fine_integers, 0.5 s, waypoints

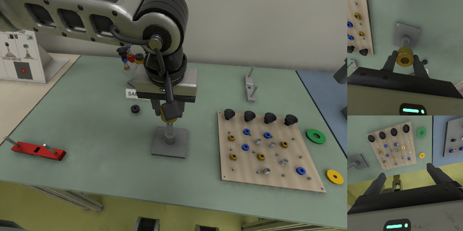R 358 -298 1088, 0 0 -100, 0 -100 0, 110. L 361 49 954, 14 0 -99, 0 100 0, 42. Base. Camera 116 9 1246, 62 7 -78, 12 -99 0
35800,-29779,108774,-31415,-1,-3,11000,36117,4905,95387,-58,30010,-10,4228,0,0,0

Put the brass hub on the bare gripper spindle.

35789,-29780,108775,-31414,0,-5,11000,36110,4924,92419,-50,30004,-15,3233,-8,-1,0
